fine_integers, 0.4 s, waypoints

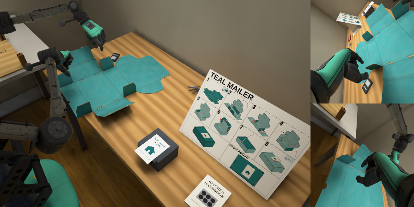R 445 114 139, 28 5 -96, 24 96 12, 19, tips 15 23 124, 15 71 125, 6 43 74, -10 40 66, -22 39 59. L 652 211 137, 19 -6 -98, -22 97 -10, 19, tips 15 -23 124, 16 -71 125, 6 -43 74, -10 -40 66, -22 -39 59. Base. Camera 277 -841 848, 40 56 -73, 82 -57 0
44470,11371,13937,3699,28415,1186,1918,1477,2298,12413,1525,7096,12494,637,4337,7427,-987,3983,6601,-2170,3943,5941,65213,21107,13703,-3411,29405,-1185,1939,1540,-2254,12412,1564,-7061,12502,610,-4325,7389,-1001,-3979,6569,-2168,-3871,5922,0,0,0

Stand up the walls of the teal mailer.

42524,18271,12875,179,27648,-31,2225,1459,2084,12427,1484,7267,12482,571,4342,7417,-990,3981,6643,-2152,3948,5959,67492,18635,12628,223,28969,-67,2320,1549,-2017,12433,1544,-7307,12522,594,-4296,7406,-1006,-3957,6583,-2193,-3874,5965,-3,0,-1
